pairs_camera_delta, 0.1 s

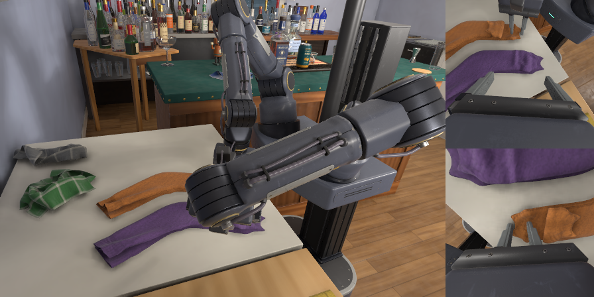R 23 105 842, -10 86 50, -99 -15 7, 30. L 8 139 614, 9 33 94, 98 12 -13, 110. Base. Camera 1301, 4 -87 -49

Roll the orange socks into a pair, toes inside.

R: position x=-1 y=+4 z=+2 | L: position x=+0 y=+0 z=+0
